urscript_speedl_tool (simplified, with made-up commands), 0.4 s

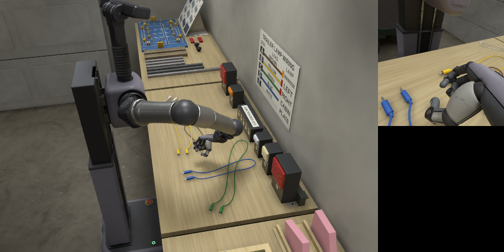R 8 949 1109, -43 82 -36, -64 0 77, 12, tips 14 22 91, 14 57 91, 5 37 63, -8 34 56. Base. Camera 1845, -2 59 81, 100 4 0

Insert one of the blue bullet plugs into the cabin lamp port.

speedl(in_tool([0.003, -0.035, 0.075, -0.39, -0.05, 0.60]), a=5)
rq_move(218)
set_thumb([0.000, 0.000, 0.000])
set_index([0.000, 0.000, 0.000])
set_middle([0.000, 0.000, 0.000])
set_ring([0.000, 0.000, 0.000])
set_base([0.000, 0.000, 0.000])
